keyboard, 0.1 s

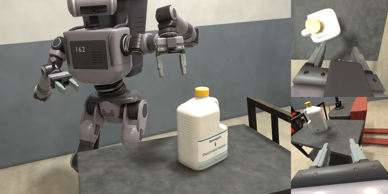R -344 296 1210, 62 31 -72, -76 0 -65, 52. L 81 212 1010, 4 94 -33, -99 0 -11, 70. Camera 536, -2 28 96, 100 7 0

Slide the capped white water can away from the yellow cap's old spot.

L> f1 s1
